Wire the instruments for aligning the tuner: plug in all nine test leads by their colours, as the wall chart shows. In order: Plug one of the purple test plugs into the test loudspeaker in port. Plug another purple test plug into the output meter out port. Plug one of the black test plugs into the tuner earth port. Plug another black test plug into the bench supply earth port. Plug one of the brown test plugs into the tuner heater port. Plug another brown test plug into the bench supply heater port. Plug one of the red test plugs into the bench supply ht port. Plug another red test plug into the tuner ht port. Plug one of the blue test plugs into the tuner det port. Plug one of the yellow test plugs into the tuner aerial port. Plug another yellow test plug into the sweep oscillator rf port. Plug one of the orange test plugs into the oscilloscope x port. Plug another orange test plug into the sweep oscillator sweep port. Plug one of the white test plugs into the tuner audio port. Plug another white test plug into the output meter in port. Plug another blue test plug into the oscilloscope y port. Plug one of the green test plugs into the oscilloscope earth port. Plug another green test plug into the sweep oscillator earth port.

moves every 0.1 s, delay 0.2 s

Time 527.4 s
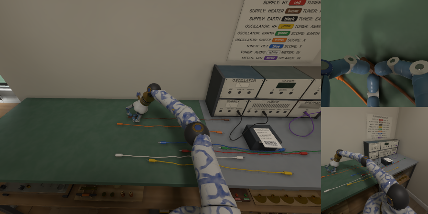C539 R462656414445583507582556489010t500484632i509504633m488505633e539610341 E501539

Rt500503499
Rm506499497
hold
hold
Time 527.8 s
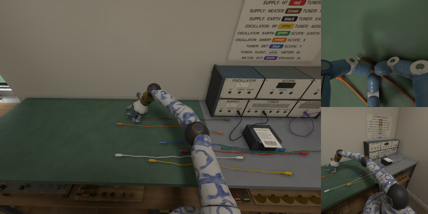C539 R462656414445583507582556489008t500486631i509504633m489504633e539610341 E501539

R499490500501503500500
R497477498501506500500
R487468488501509501500t500502500i495498497m506498497
R475469478501512501500t500502499i494498496m507498496
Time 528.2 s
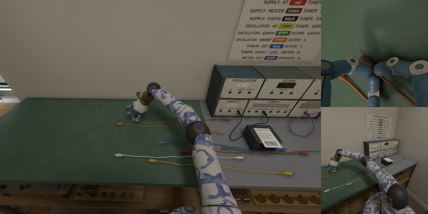C539 R461651414445583510582556486006t500487631i508504632m490504632e541607340 E501539

R465477470501514501500t500503499i493497496m508497496
R459486465501513501500t500503499i492497495m508497495
R457491463500513501500t500503499i491496494m509496494
R456491463500513501500t500504499i490496493m510496493e481477491
